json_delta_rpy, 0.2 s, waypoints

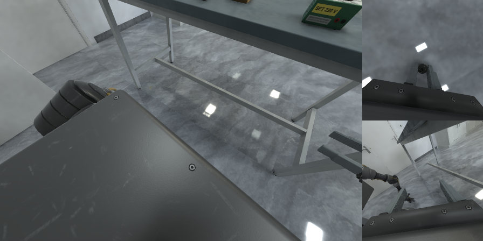R 454 -184 693, 23 94 -26, 94 -28 -20, 85. L 187 439 16, 19 28 -94, 82 -57 0, 23. Head 42 60. Camera 100 45 1006, 37 33 -87, 67 -74 0

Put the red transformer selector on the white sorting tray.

{"right": {"position": {"x": 0.1, "y": 0.0, "z": 3.9}}, "left": {"position": {"x": 0.0, "y": 0.0, "z": 3.9}, "grip": 0.00}}
